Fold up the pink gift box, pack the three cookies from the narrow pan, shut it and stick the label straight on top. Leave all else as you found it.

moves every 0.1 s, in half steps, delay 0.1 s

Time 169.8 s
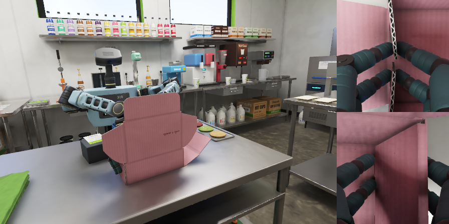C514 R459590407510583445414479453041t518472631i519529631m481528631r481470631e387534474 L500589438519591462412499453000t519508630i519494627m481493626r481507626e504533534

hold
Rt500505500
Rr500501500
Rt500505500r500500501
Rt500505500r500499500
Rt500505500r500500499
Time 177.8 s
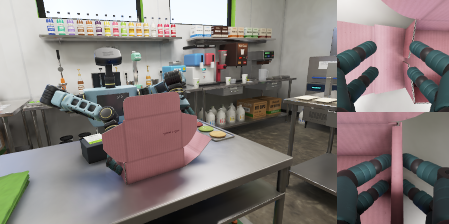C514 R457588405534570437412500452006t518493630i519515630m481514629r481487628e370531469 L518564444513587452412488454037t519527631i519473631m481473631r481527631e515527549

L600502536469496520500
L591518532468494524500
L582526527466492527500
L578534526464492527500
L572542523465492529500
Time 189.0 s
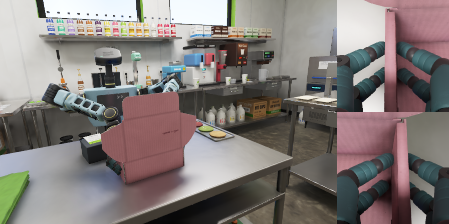C514 R456589406529568433412492454006t519495629i519517630m481515630r481487628e372531470 L505589431536570438411506455006t518510630i519488629m481490629r481514628e505529536

R498520498491498494500 L502520498486498490500m500505498e513524502
Lt501496499i500502499
hold
R501516494
L507522493
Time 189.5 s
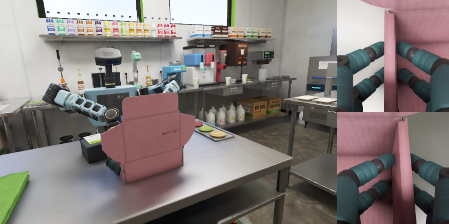C514 R456589406529567431411492455006t519496629i519518630m481516630r481487628e372531470 L504589432537569438411506455006t519510630i519487629m481490629r481514628e506531536

hold
hold
R499514494499496494500 L507520493489498494500
R493504497506496491500i500491497m500493498r500501500 L501508496490498502500t500496498i500504499m500506498r500499500
R490490500514496489500i500490497r500502500 L494494501492496510500
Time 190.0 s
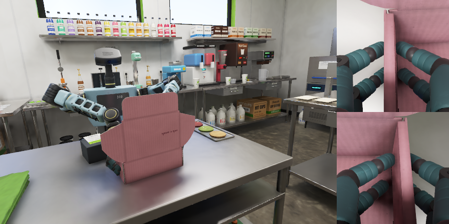C514 R456589406529567432411493455006t519496629i519518630m481516630r481487628e372531469 L504589432536570438411505454006t519509630i519487629m481490629r481514628e506531536

R488468500512496490500m500492497 L494470501492496510500
R490448502t499503498i500491497 L494450501m500507497
R493450505t500503498i500495498m500494497r500499500 L494450503t500495498
R497468507501496496500t500505498i500495498m500493498 L497468507
Ri500494498r500500499
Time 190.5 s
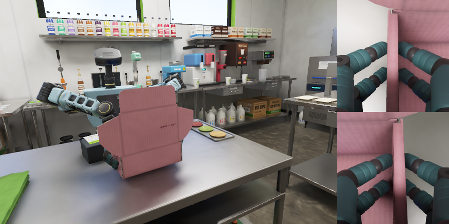C514 R454582406533570436412499453005t519494629i519516630m481516630r481488628e366528469 L503582432534570437412500453006t519510630i519488629m481489630r481513628e507528539

hold
hold
hold
R497498505
hold
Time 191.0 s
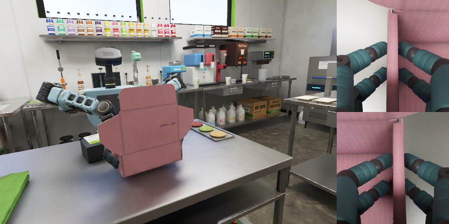C514 R455582406534570437412500452005t519494630i519516630m481516630r481489627e366528469 L503582432534569437412500453006t519510630i519488629m481489630r481513628e508528539

L501500504
hold
hold
hold
B500501500
B500509500
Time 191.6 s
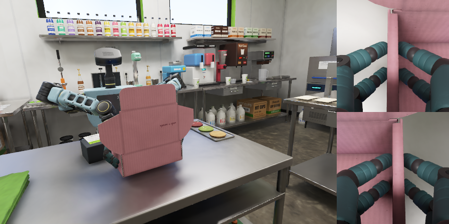C514 R455582406534570437412500452005t519494630i519516630m481515630r481489627e366528469 L504582433534569436412500453006t519510630i519488629m481489630r481513628e508528540

B500523501
B499538502
B499548502
B499553502
B499551502
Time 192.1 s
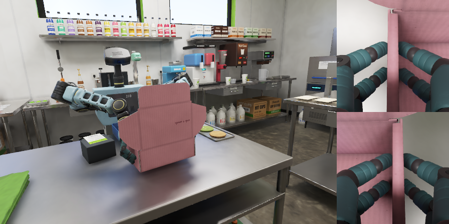C514 R474582416534570437412500452005t519494630i519516630m481515630r481489627e385528478 L523582443534569437412500452006t519510630i519488629m481489630r481513628e526528549

Rt500506497i499495499m499493497 B499542502
B500528501
Li500501500m500508497 B500513500
hold
hold
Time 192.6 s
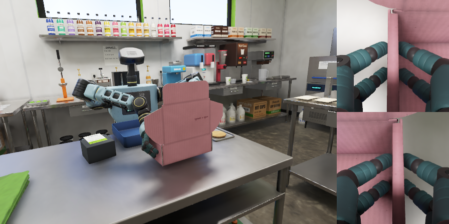C514 R486582422535570437412500452005t519494630i519516630m481515630r481489627e396528484 L535582449534570437412500452006t519510630i519488629m481489630r481513628e538528555

hold
hold
hold
hold
hold
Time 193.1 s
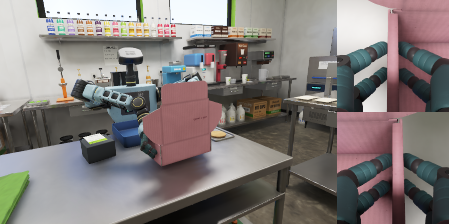C514 R486582422535570437413500452005t519494630i519516630m481515630r481489627e397528484 L535582449534569437412500452006t519510630i519488629m481489630r481513628e538528556

hold
hold
hold
R493500536500502500500 L494500534
R487502570500504500500 L490502565500502500500
R482502597 L486500590500504500500
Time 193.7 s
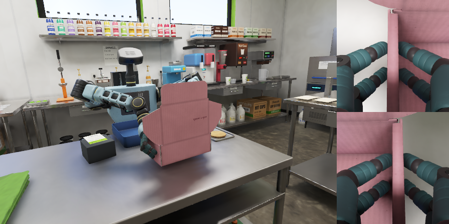C514 R485583424534570437412500452005t519494630i519516630m481515630r481489627e395526485 L534583451534570437412500452006t519510630i519488629m481489630r481513628e540527559

R481502605500506500500 L486502598500504500500
R481504605 L488504596500504502500
R482506599502506500500 L487506592500504502500
R484512587i499496498m499494497e498480509 L489512581e527498556
R487520572 L488518567
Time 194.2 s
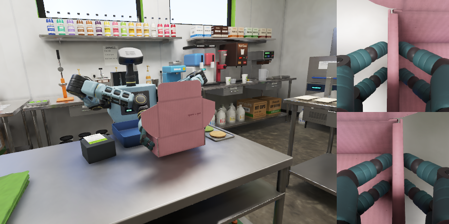C514 R482583446532569436411500455005t519494630i519516630m481515630r481489627e391521487 L531584470532569435410500456006t519511630i519488629m481490630r481513628e549526573

R491526549i499496499m499494498 L492526546
R493528530i499496499m499494498 L495528527
R496520513i499496499m499494498 L498520513
Ri499496499m499493498 L499510506500500500500
Ri499495499m499493498
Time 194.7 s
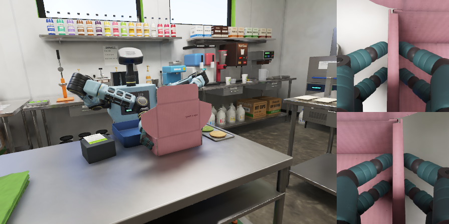C514 R480588454532570436410500455005t519494630i519516630m481515630r481489627e392521487 L530588478531569435410500456006t519511630i519488629m481490630r481513628e551527576

Ri499495499m499494498
R498500502i499496499m499494498
Ri499496498m499494497
R498498500t500503498i499498499m499497498 L498498500500500500500t500497499m500504498
R498496498500502500500t500499500i500499500m500500501 L498496500502500502500t501500500i500499500m500499500
R496494499t500498500i500502500m500502500r500498500 L498494500t500502500i500498500m500498500r500502500
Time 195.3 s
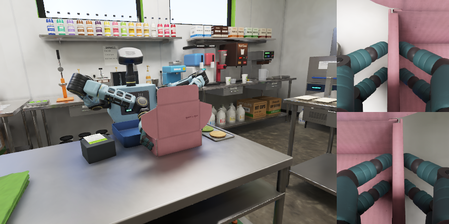C514 R480588454531570436410500456006t519493630i519516630m481515630r481489627e392521487 L530588478531570436410500456007t519511630i519488629m481489630r481513628e550527576

Rt500496500i500504500m500504500r500495500 Lt500504500i500496500m500496500r500505500
R491476508500500500500t500485500i500511500m500511500r500488502 L496476509t500513500i500489501m500488500r500512501
R484444523t500472501i500522501m500522501r500475503 L489442527t500526500i500476502m500476501r500525503
R472416536504500501500t500470501i500525501m500525501r500471503 L488412545502500502500t500533501i500467502m500467502r500535503
R459404540507500503500i500516500m500517500r500480501 L491402561507500503500t500526501i500472501m500471501
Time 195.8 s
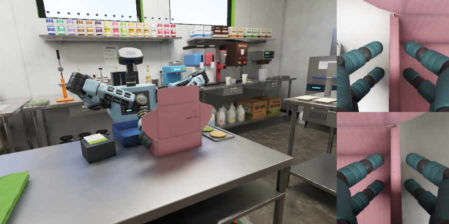C514 R479583456531571437410500456043t519471631i519531631m481531631r481472630e388517488 L529583480531571436410500456044t519532631i519472631m481473631r481530631e551524581

R449410534504496501500t500491500r500491501 L505416560514494508500t500514500i500482500r500515500e502474555
R445426521495488497500i500503500r500497500 L522442551517484515500i500491499e499482539
R442444503488480490500m500501500 L538466538520476521500t500502499m500496499r500502499e498490523
R441456489481474485500i500501500e389516515 L548484528521472523500
R442462482478470482500 L553494525523470524500
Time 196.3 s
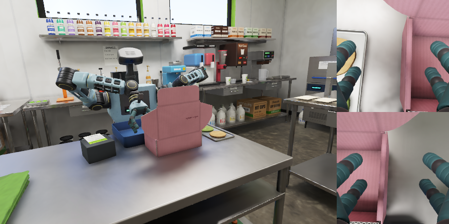C514 R468566460538568438414501449069t519457631i519543631m481543631r481457631e370515492 L533569491529579447415496448087t519552631i519448631m481449631r481552631e551521589

R442466482476470482500 L555496524523468524500
R444466484476470482500 L557496524523468522500
R444466482474470482500 L557498524521468523500
R453472487479476486500 L557498524521468523500
L557498524521468523500
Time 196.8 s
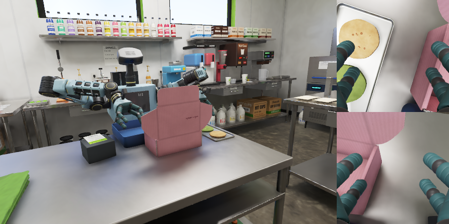C514 R457559456560551438428501431069t519457631i519543631m481543631r481457631e346527497 L546569496524591467430492429088t519552631i519448631m481448631r481552631e552522589

R487492498 L557500522523468522500
L555504520523468522500
L549512513521470523500
L540522505521470523500
L530536496521468523500
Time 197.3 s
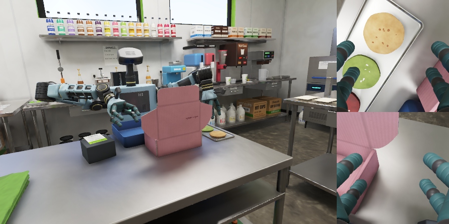C514 R454557456563547439430500428069t519457631i519543631m481543631r481457631e343529498 L557570501512598486449494414088t519552631i519448631m481448631r481552631e551524584

L522548488521468523500
L516544487518474519500
L509528492
hold
L498500502500498500500
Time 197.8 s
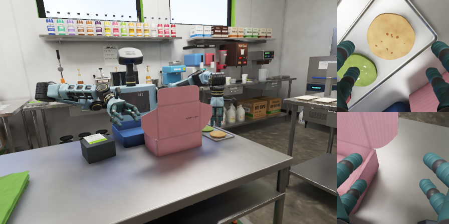C514 R454557455563547439430500428069t519457631i519543631m481543631r481457631e343529498 L561578499500600500466500406088t519552631i519448631m481448631r481552631e550527575

hold
hold
hold
hold
L500500502
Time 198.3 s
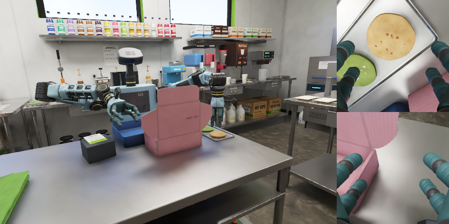C514 R454557456563547439430500428069t519457631i519543631m481543631r481457631e343529498 L561578499500600500467500406088t519552631i519448631m481448631r481552631e550527575

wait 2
L503524504e500502502
L503548506
L503564507
L501562506
L501556504
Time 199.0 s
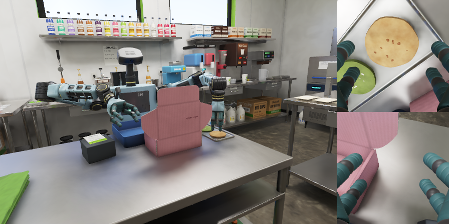C514 R454557455563547439430500428069t519457631i519543631m481543631r481457631e343529498 L562586499500600500467500406088t519552631i519448631m481448631r481552631e551529575

L498550502
L498534502
hold
hold
hold
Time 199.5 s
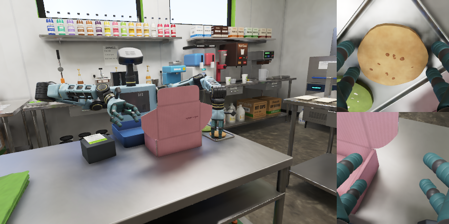C514 R454557455563547439430500428069t519457631i519543631m481543631r481457631e343529498 L562594499500600500467500406088t519552631i519448631m481448631r481552631e552532575

hold
Lt500494500i500505500m500505500r500494500
hold
Lt500494500i500505500m500505500r500494500
Lt500494500i500505500m500505500r500494500
Lt500494500i500505500m500505500r500494500
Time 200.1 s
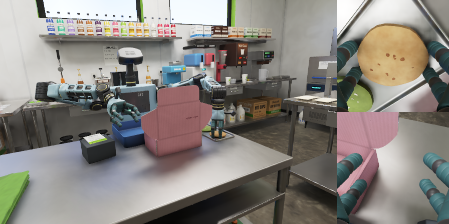C514 R454557455563547439430500428069t519457631i519543631m481543631r481457631e343529498 L562594499500600500467500406077t519546631i519453631m481453631r481546631e552532575

Lt500500501i500501500m500501500r500494500
Lt500498500i500503500m500504500r500497500
Lt500493500i500509500m500510500r500492500
L498480502t500492500i500511501m500511501
L498446500r500491500
L485416497500498500500
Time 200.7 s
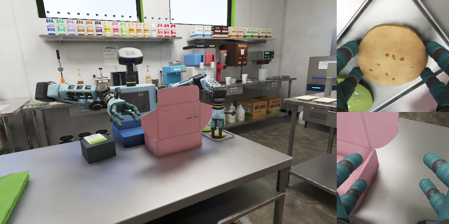C514 R454557455563547439430500428069t519457631i519543631m481543631r481457631e343529498 L562591499500600500467500406074t519544631i519454631m481454631r481543631e552531575

L466404492500494500500i500509500m500510500
L442410484500488500500
L422422474500482500500
L406442465500474500500e462462462
L398462458500466500500
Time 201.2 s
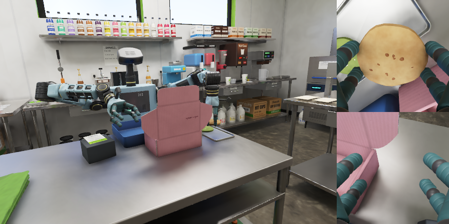C514 R454557456563547439430500428069t519457631i519543631m481543631r481457631e343529498 L550574495500600500476500403074t519544631i519454631m481454631r481543631e547523572

L393478453500460500500
L393486451500456500500
L393492449500456500500
L393492449500454500500
L393492449500454502500
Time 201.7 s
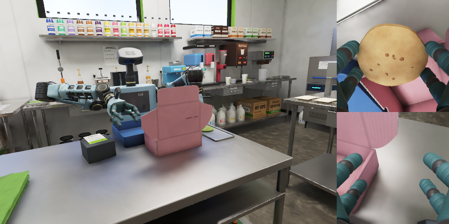C514 R454557455563547438430500428069t519457631i519543631m481543631r481457631e343529498 L527571484501600500508500400074t519544631i519454631m481454631r481543631e536519560

L393492449498454502500
L393494449498454500500
L393494449498456500500
L413494459500464500500
L447496477498478500500
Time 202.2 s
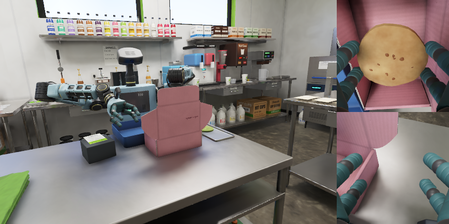C514 R454557455563547438430500428069t519457631i519543631m481543631r481457631e343529498 L505569473500600501540500408074t519544631i519454631m481454631r481543631e521519548

L478498492
hold
hold
hold
L501538504e505508495
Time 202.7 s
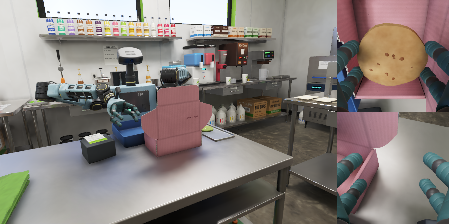C514 R454557455563547439430500428069t519457631i519543631m481543631r481457631e343529498 L502569471500600500544500410074t519544631i519454631m481454631r481543631e519519546

L501576504e513518495
L503606504e517528493
L503608504
L503592504
L501570506
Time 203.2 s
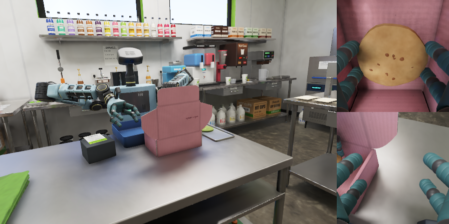C514 R454557455563547439430500428069t519457631i519543631m481543631r481457631e343529498 L502588471500600500544500410074t519544631i519454631m481454631r481543631e522524545

L501542504
hold
hold
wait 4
L501496504
hold
